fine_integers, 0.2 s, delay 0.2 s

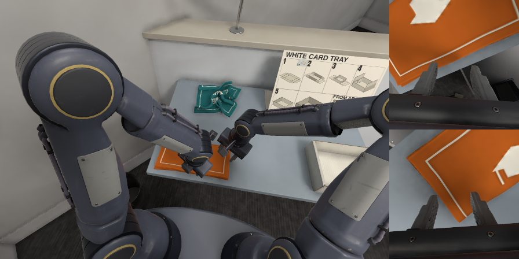R 406 -48 49, 4 17 -98, 48 86 17, 49. L 317 70 71, 15 10 -98, -53 -83 -17, 49. Base. Camera 44 13 694, 58 11 -81, 18 -98 0
40593,-4849,4936,-7710,-30274,-2769,4913,31709,7020,7112,-28733,8431,-1774,4938,0,0,0

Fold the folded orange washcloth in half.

42721,-4926,4837,-3593,-30655,-2606,4913,32239,2822,6583,-29446,5292,-1605,4938,2,7,2
